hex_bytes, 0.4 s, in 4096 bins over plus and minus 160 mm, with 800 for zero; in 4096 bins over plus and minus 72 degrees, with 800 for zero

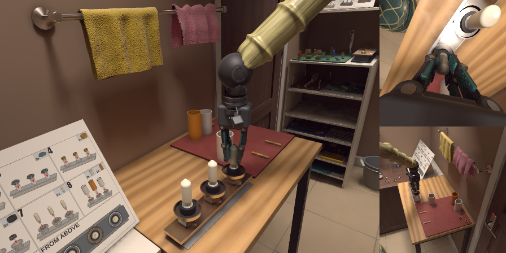R 103 361 609, 0 100 0, -93 0 36, 21. Camera 1315, -2 41 91, 100 6 0

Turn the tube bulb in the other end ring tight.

8087F68087FE80568FB5A
